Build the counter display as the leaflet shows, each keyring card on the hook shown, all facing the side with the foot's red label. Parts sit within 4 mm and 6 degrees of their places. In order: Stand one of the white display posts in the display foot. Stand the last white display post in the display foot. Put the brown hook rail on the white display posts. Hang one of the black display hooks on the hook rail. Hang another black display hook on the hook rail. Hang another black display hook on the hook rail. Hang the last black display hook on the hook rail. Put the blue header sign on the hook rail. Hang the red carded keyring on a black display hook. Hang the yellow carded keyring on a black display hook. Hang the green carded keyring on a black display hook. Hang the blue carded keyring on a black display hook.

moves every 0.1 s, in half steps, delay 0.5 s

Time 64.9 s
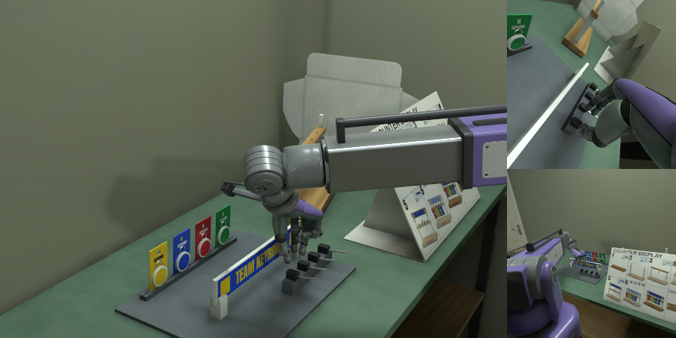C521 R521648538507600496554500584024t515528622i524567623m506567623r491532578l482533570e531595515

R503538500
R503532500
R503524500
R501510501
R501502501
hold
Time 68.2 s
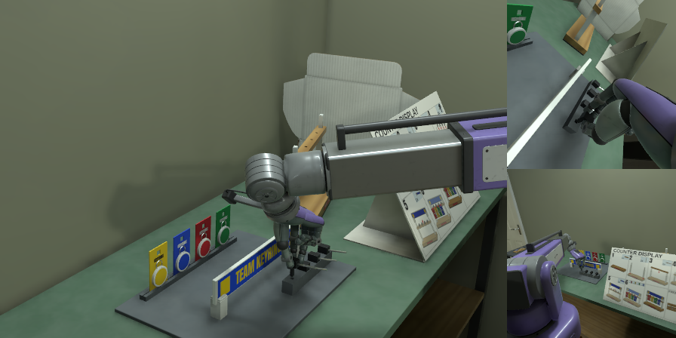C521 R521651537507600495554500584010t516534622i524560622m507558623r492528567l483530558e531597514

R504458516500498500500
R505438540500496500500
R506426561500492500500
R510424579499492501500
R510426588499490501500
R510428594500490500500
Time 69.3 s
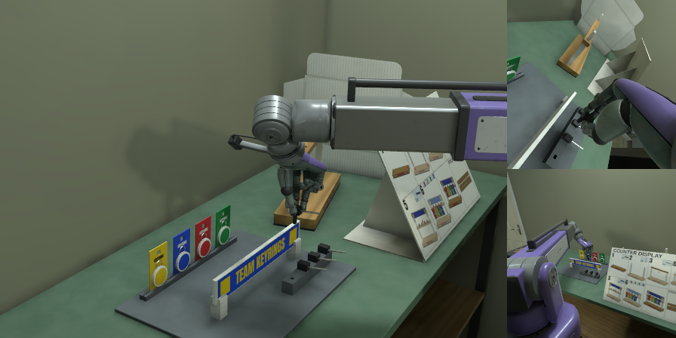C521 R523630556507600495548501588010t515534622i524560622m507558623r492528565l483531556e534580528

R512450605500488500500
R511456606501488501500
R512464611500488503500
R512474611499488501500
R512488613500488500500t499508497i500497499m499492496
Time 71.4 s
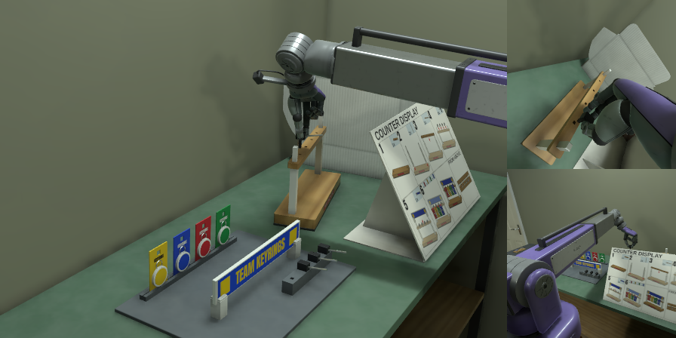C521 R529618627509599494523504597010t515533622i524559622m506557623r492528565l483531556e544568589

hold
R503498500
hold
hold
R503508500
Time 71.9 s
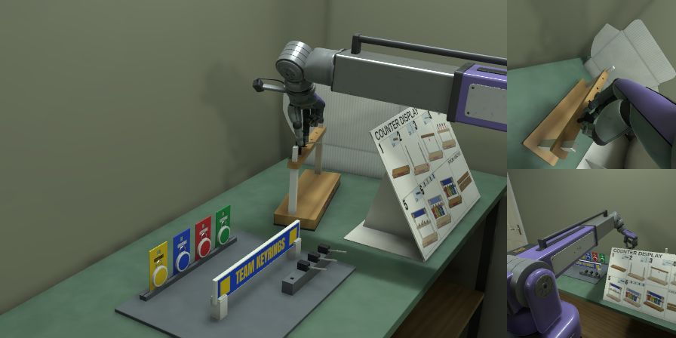C521 R530622626509599494523504597010t515533622i524559622m506557623r492528565l483531556e545572589

R503520500
R503522500
R503518500
hold
R503502500
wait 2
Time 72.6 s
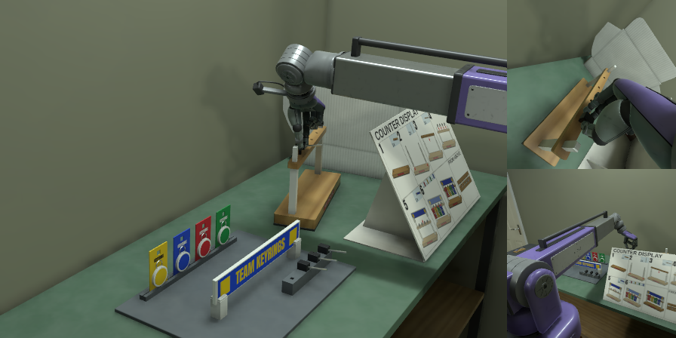C521 R530625626508599494523504597010t515533622i524559622m506557623r492528565l483531556e545574589

Rt500505499i500499500m500497499r500500499
Rt501500500i500501500m500499500r500500499
Rt500499500m500501500r499500500
Rr499500500
Rt499499500i500501500m500501500r500500499
Ri500502500m500501500r500500499
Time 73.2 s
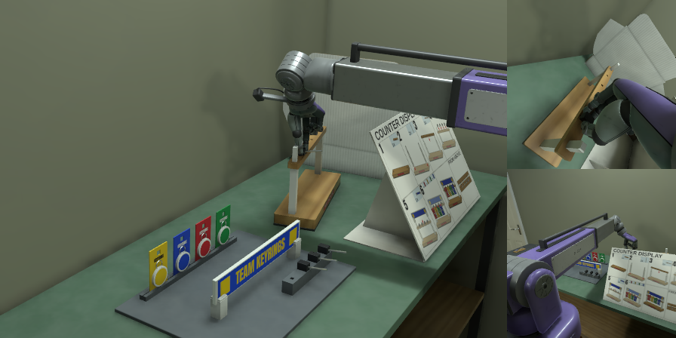C521 R530627626509599494523504597010t515533622i524559622m506557623r492528565l483531556e545576589

Rt500497499i500503500m500503499
Rt500497500i500502500
Rt500498500i500502501m500505500r500500503l500499504
Rm500505500l499500508
Ri500501500r500502508l500500507
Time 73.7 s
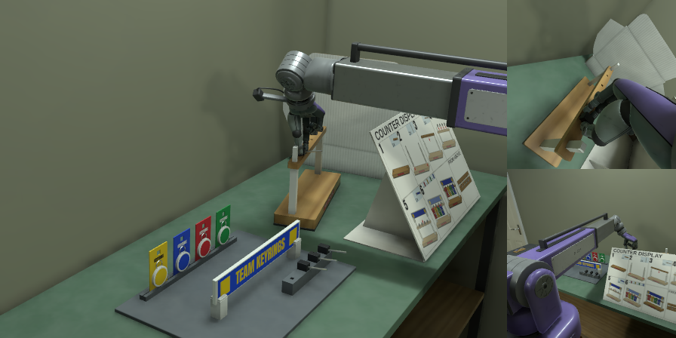C521 R530627626509599494523504597014t515531622i524561622m506559623r492528565l483531556e545576589

Ri500501500m500502500
Rr499502505l500501502
Rl500501502
Rr500500502l500501504
R503494500i500502500m500501500r500500501
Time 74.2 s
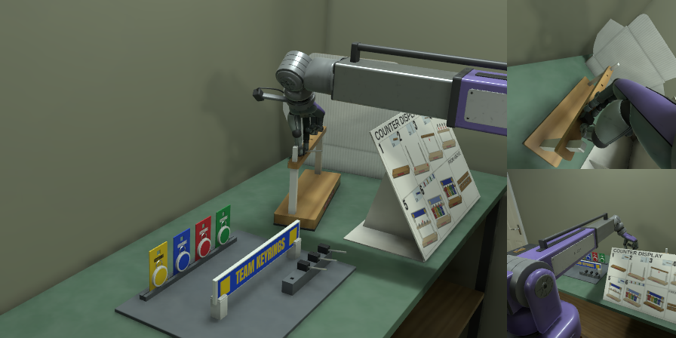C521 R530627626509599494523504597021t515528622i524564623m506565623r492528569l482530561e545576589

R503480500
R501460499r500500501l500501502
R502442490l500501502
R502434476500504500500r500501501l500501502
R501440443500508497500l500501502
R500454414500510497500
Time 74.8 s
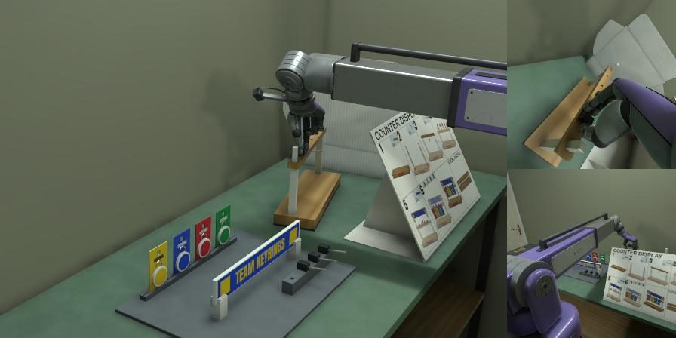C521 R530627626509599494523504597023t515528622i524566623m506567623r491530576l482531567e545576589

R499474395500512497500l500500502
R499494390500514497500
R499512390499514496500
R499524390499514496500
R499532392499512496500
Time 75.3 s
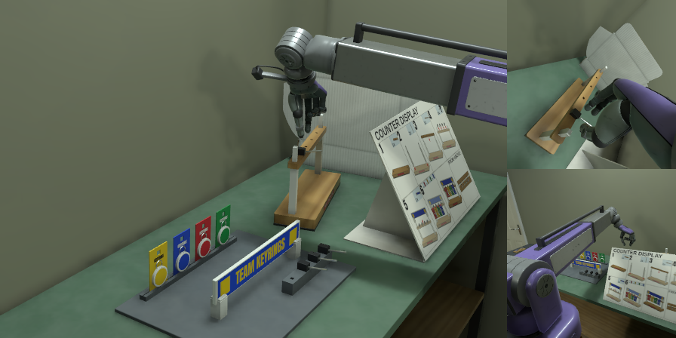C521 R529613619509599494526503596023t515529622i524566623m506567623r491531578l482532569e544565584

R499538392499512496500
R499542395499512496500
R499546398499514496500
R500550400497514497500
R500554402497512497500
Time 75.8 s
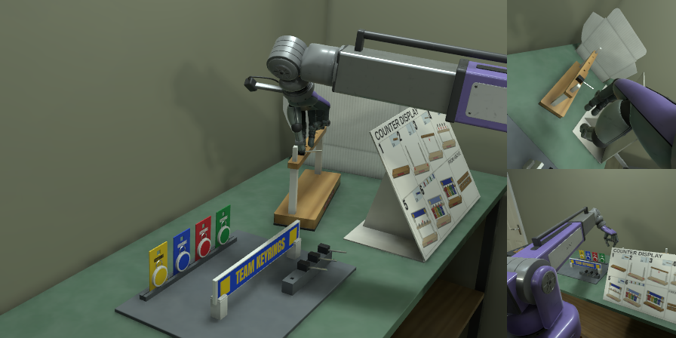C521 R529614591511599494538502593023t515529622i524566623m506567623r491532578l482532570e541565562

R500562405497512497500
R499568415499510496500
R498574432499508499500
R501576452499506499500
R502562473
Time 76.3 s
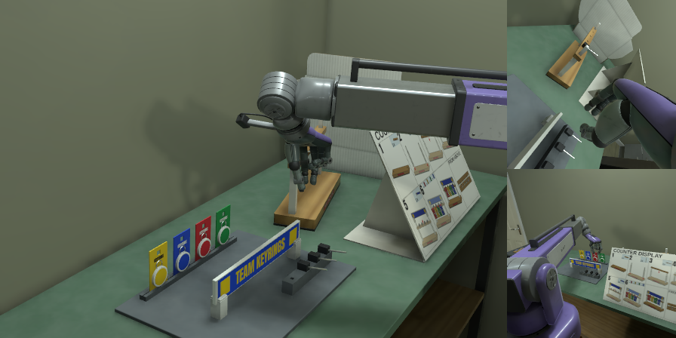C521 R528626565513599492548501588023t515529622i524566623m506567623r491532578l482532570e537574540

R503544492
R503522500
hold
hold
hold
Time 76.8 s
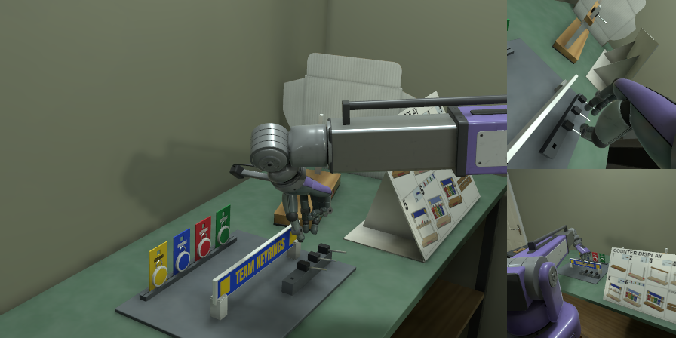C521 R527644547515599491554499584023t515529622i524566623m506567623r491532578l482532570e533590525

R503514500
R503528500
R503538500
R501536501
R501532501
R503524500
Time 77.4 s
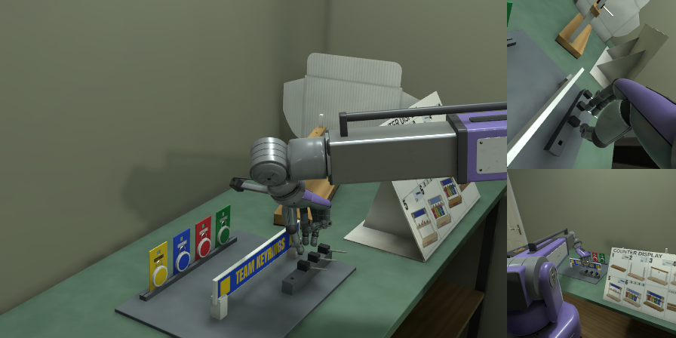C521 R527648547515598491554500584023t515529622i524566623m506567623r491532578l482532570e533595524

R503512500
hold
hold
Ri500501500
hold
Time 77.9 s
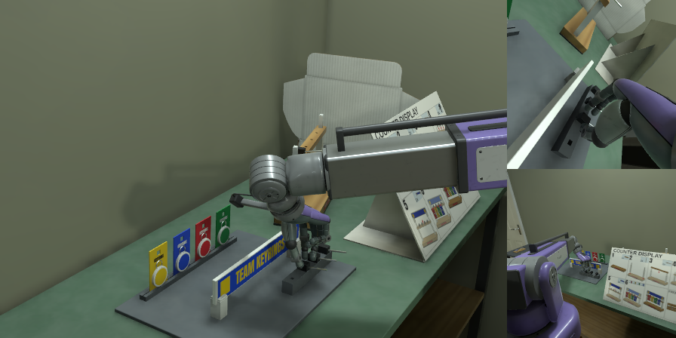C521 R527657547515598491554500584023t515529622i524566623m506567623r491532578l482532570e533603524

hold
hold
Rt500501500m500499500
Rt500505500i500497500m500495500
hold
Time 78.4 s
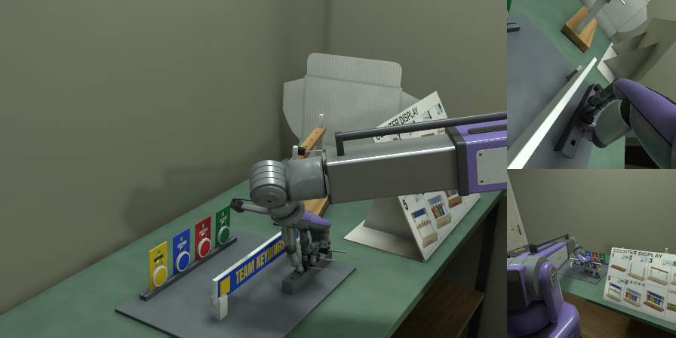C521 R527659547515598491554500584023t515529622i524566623m506567623r491532578l482532570e533604524

Rt500504500i500497500m500495500
Rt500504500i500496500m500495500
Rt500504500i500496500m500495500
Rt500499500i500496499m500497500
Ri500496499m500501500
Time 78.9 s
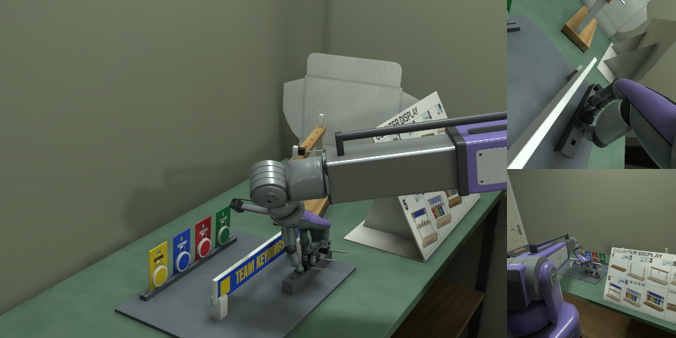C521 R527659547515598491554500584019t515531622i524566623m506564623r491532578l482532570e533604524

Rt500503499i499499500m500498499
Rt501510497i499499500m500496498r500499497l501500498
Rt501512497i499498500m500494498r500499496l502499496
Rt501510497i500496499r500499496
Rr500499496l502499496
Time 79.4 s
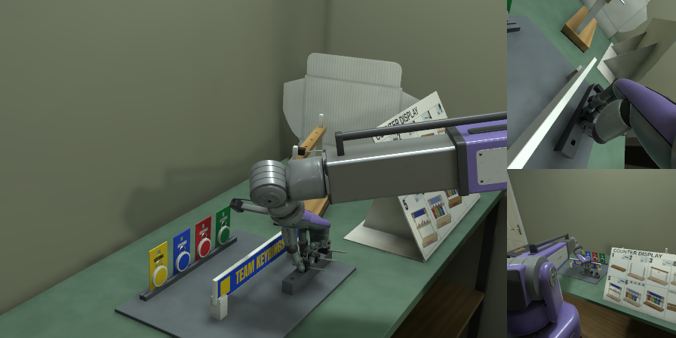C521 R527659547515598491554500584012t515534622i524561623m506560623r491532578l482532570e533604524

Rt501508497r500499496l501499496
Ri499496499r500499496l501499496
Rr500499496l501499496
R501490501r500499496l501500497
R501470501r500499496
